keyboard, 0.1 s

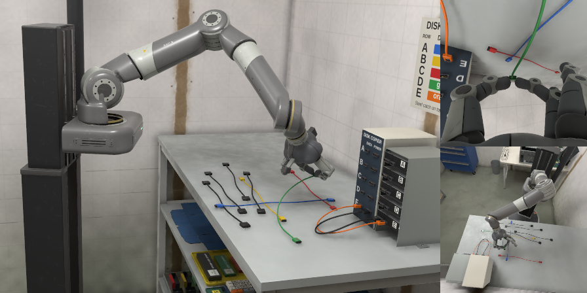R 314 504 1617, 42 75 51, -70 -8 71, 7, tips 0 -18 158, 30 100 175, 0 13 160, -30 95 176. Base. Camera 613, 1 26 97, 100 -5 0

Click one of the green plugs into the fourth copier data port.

> d10 r3 s18 k1 e4 x7
